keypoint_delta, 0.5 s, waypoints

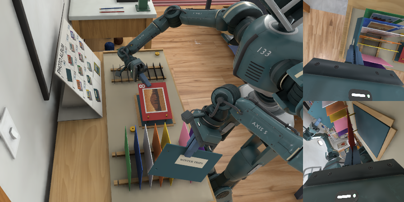R 26 795 922, 56 24 -79, -5 96 26, 1. L 143 649 457, -35 92 -18, -16 14 98, 3. Base. Camera 884, 4 70 72, 100 -5 0

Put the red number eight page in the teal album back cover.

R502512496501473489496548516 L500500500501499496499500505 B500500500
